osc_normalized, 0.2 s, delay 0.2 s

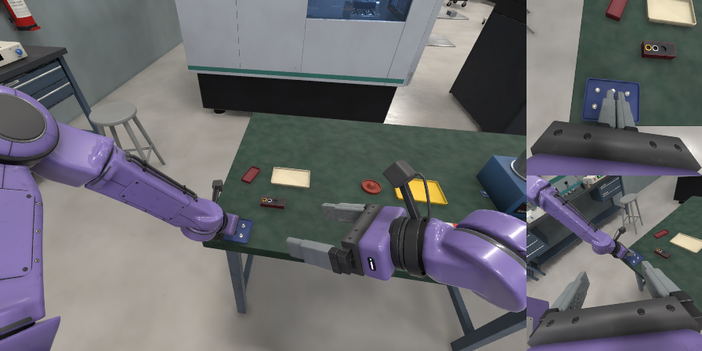R 375 2 318, 32 81 -50, 89 -44 -14, 94. L 534 228 45, 58 -2 -81, -4 -100 0, 6. Camera 130 21 649, 71 19 -68, 26 -97 0

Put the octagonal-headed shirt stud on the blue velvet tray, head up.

[0.000, 0.000, 0.000, 0.000, 0.000, 0.000, -1.00, -0.002, -0.001, -0.026, 0.000, 0.000, 0.000, 0.99]
